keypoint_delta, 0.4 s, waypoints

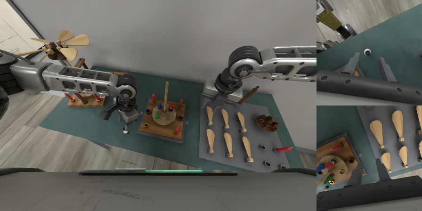R 212 372 235, 0 100 1, 93 0 -37, 34. L -153 442 191, -27 94 -19, -61 -2 79, 48. Base. Head 0 57. Camera 1335, 0 84 55, 100 0 0

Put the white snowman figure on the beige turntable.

R589510461502500498502500498 L508517501499499500493497496 B499500500
